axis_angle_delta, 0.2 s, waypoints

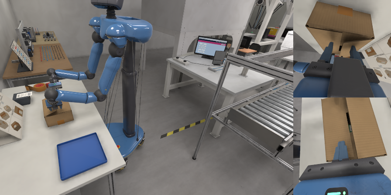R 505 -90 123, -1 67 -74, 100 1 0, 0. L 538 99 139, 2 -57 -82, 100 1 2, 56. Base. Camera 475 1246 870, -46 -71 -53, -86 51 6

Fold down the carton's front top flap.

right position: 0.1 -0.1 -0.4; rotation: -0.41 -0.27 -0.87 0.6
left position: -0.3 -0.1 -2.2; rotation: 0.32 0.94 0.07 1.1; gripper: 5.6
base: 0.0 0.0 0.0
